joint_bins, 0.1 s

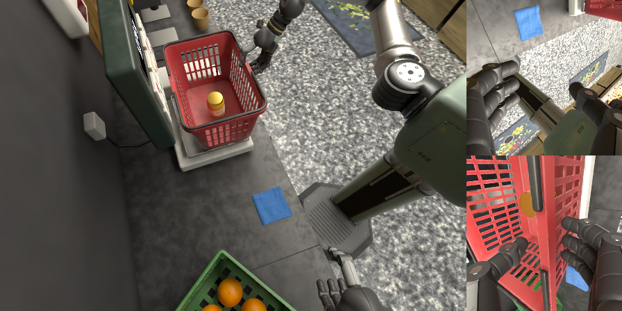R joints 83 135 -62 119 -71 12 -81, 269 -661 1237, 55 -18 -82, -78 25 -58, 40, tips 0 -29 145, 23 29 147, 0 29 147, -23 28 147. L joints 128 15 -124 74 -35 75 -123, 552 -22 1315, -35 -53 -77, -43 -64 63, 61, tips 0 40 145, 23 -39 146, 0 -38 146, -23 -39 146. Torso joints 841. Camera 708 -141 1865, -24 -37 -90, -80 60 -3

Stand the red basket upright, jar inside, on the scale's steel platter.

117 130 142 124 127 138 130 127 128 125 128 128 131 128 128 131 128 128 131 128 128 128 128 128 128 128 128 125 128 128 128 128 128 128 128 128 128 128 128 128 128
